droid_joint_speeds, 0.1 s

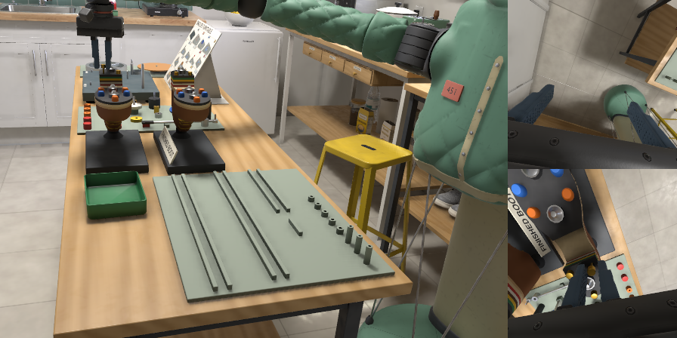R joints 107 55 -102 73 -82 94 -53, 896 -548 1033, 0 -1 -100, 94 -34 0, 18. L joints 4 110 11 113 115 -95 26, 565 562 1155, 0 0 -100, 0 -100 0, 110. Torso joints 564. Base. Camera 1142 788 1306, -44 -81 -39, -89 45 7

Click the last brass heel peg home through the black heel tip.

[0.02, 0.00, 0.01, -0.01, 0.00, 0.03, 0.00, 0.77, 0.01, 0.00, 0.00, 0.00, 0.00, 0.00, 0.00, 0.00, 0.001, 0.000, 0.000, 0.00]
